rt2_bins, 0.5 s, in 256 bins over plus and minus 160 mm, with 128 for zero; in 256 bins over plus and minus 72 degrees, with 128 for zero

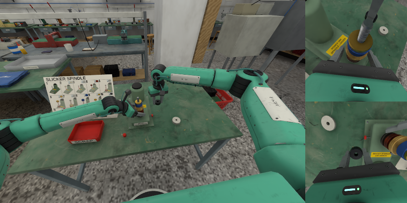R 630 -124 132, 0 0 -100, -18 98 0, 39. L 603 -2 100, 34 -66 -67, -89 -46 0, 76. Base. Head -9 43. Camera 138 -13 608, 72 -11 -68, -15 -99 0

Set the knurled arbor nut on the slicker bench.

0 133 100 90 128 128 93 187 128 128 127 128 128 128 79 128 128 128 128 128
